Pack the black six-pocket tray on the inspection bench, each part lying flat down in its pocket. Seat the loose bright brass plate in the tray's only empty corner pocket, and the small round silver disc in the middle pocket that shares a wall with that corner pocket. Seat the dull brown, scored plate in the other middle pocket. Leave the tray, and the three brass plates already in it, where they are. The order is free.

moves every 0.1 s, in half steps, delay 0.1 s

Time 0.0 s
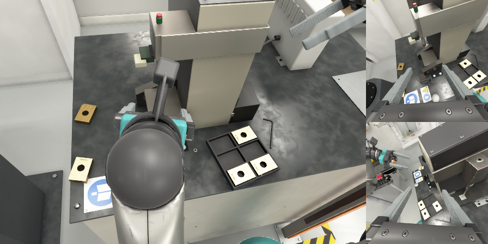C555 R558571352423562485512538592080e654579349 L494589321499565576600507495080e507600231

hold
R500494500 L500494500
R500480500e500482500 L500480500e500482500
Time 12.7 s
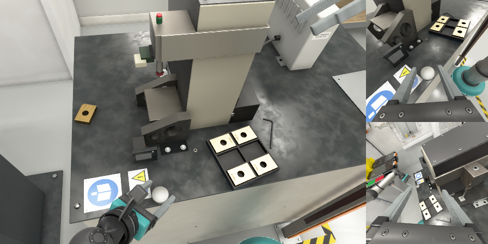C555 R558564352423562485512538592080e654571349 L495648305542564564583500445056e522605223

L502516502498500500500
L500508500
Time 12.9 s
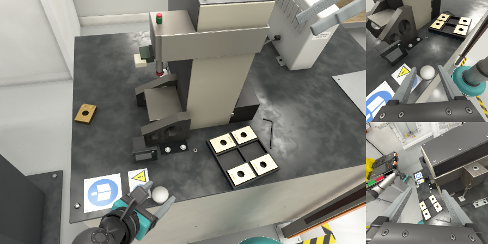C555 R558564352423562485512538592080e654571349 L496650305542564564583499445056e522606224

hold
hold
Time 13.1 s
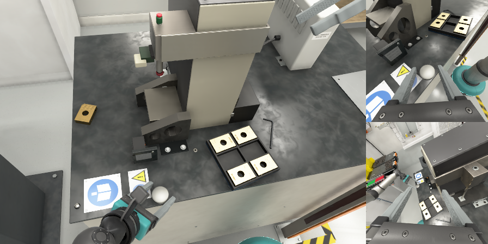C555 R558564352423562485512538592080e654571349 L496651305542565563583499445056e522606224

L500500500500500500460
L500500500500500500460
L500500500500500500460
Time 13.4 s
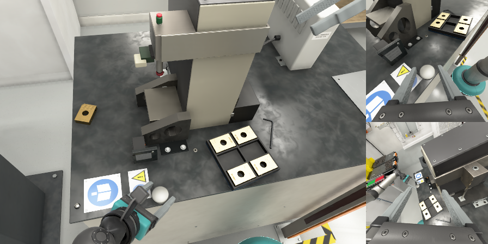C555 R558564352423562485512538592080e654571349 L496651305542565563583499445052e522606224

L500500500500500500460
L500500500500500500490
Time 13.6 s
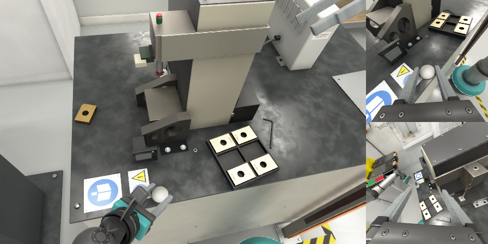C555 R558564352423562485512538592080e654571349 L496651305542565563583499445041e522606224

L500500500500500500490
L500500500500500500490
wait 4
L504484502
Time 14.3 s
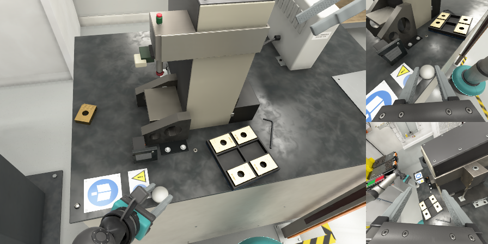C555 R558564352423562485512538592080e654571349 L496651305542565563583499445041e522606224

L511470507500496500500
L530462519500488500500
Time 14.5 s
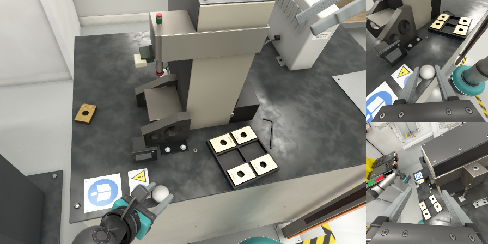C555 R558564352423562485512538592080e654571349 L497647306542565564584499446041e523605222

L554460532500482500500e541514475
L574468544500474500500
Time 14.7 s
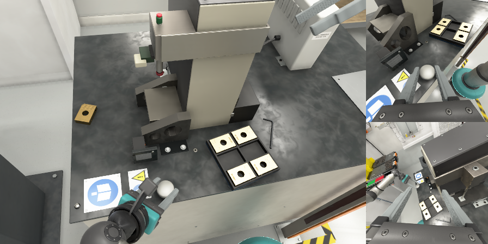C555 R558564352423562485512538592080e654571349 L500644308538565565587499450041e524605221

L582480551502470500500
L591486552502470500500
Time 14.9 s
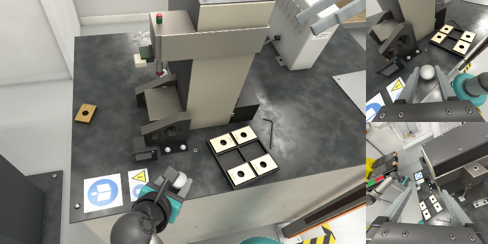C555 R558564352423562485512538592080e654571349 L511641315529565570593500462041e533609217

L592488550502472500500
L592490548502476500500e566534511
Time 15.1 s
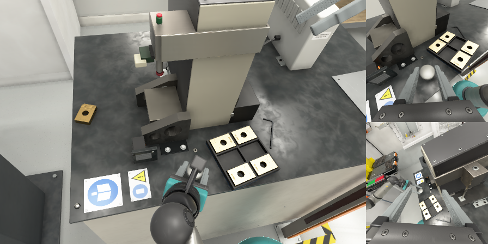C555 R558564352423562485512538592080e654571349 L519640319523565572595500470041e537610217

L592494546502478500500e571540522
L581504541500482500500e571536526
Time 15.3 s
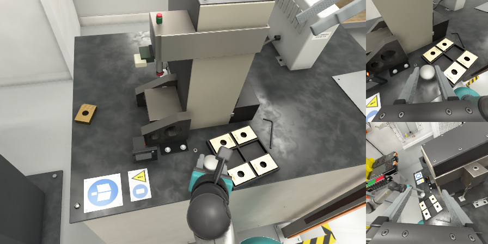C555 R558564352423562485512538592080e654571349 L532640325515565575598500481041e548616219

L566512533500486500500
L542520519500492500500
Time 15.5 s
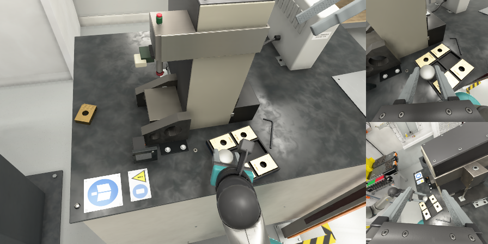C555 R558564352423562485512538592080e654571349 L539641329510565576599500486041e555619222

L521522508500496500500
L506516501
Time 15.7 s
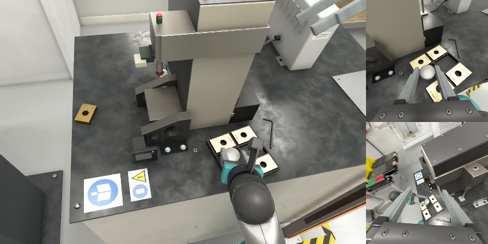C555 R558564352423562485512538592080e654571349 L541643330509565576599500488041e558620222

hold
hold
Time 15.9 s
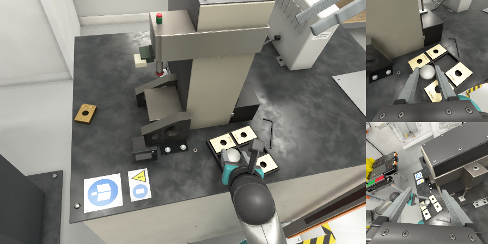C555 R558564352423562485512538592080e654571349 L542644330509565576599500488041e559620222

hold
L500500500
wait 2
L500504500
L502508498
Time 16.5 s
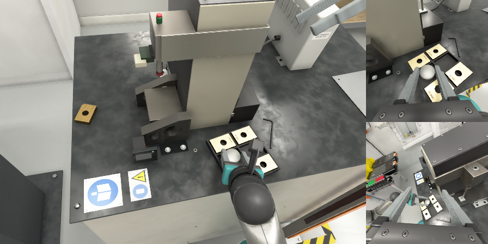C555 R558564352423562485512538592080e654571349 L542644330509565576599500488041e559620222

L502514498
L500516500
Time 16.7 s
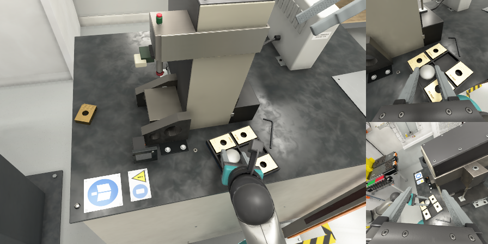C555 R558564352423562485512538592080e654571349 L542645330509565576599500488041e560620222

L500514500
L500512500
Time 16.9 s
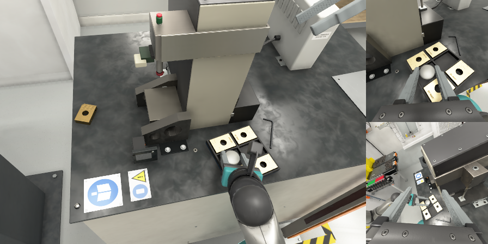C555 R558564352423562485512538592080e654571349 L542647330509565576599500488041e560620222

hold
L500502500
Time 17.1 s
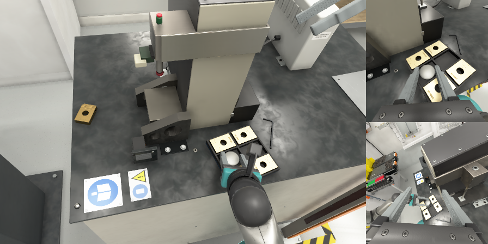C555 R558564352423562485512538592080e654571349 L542648330509565576599500488041e560620222

hold
hold
hold
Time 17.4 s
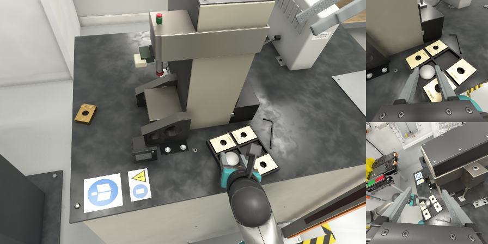C555 R558564352423562485512538592080e654571349 L542649330509565576599500488041e560620222

L500500500500500500510
L500500500500500500505
hold
